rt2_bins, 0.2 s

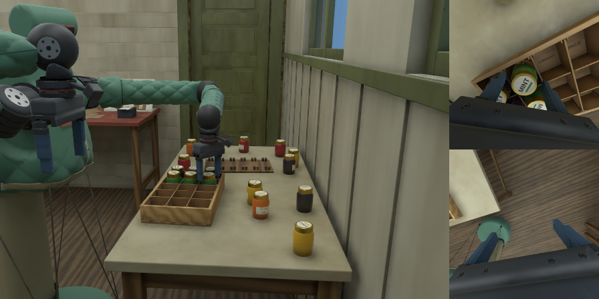R 484 -625 314, 0 0 -100, 0 -100 0, 110. L 662 -22 84, -1 0 -100, -63 -78 0, 70. Base. Camera 893 -1303 526, -13 96 -26, 99 14 0

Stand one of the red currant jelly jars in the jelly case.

0 128 128 128 128 128 128 0 128 128 139 128 128 128 93 128 128 128
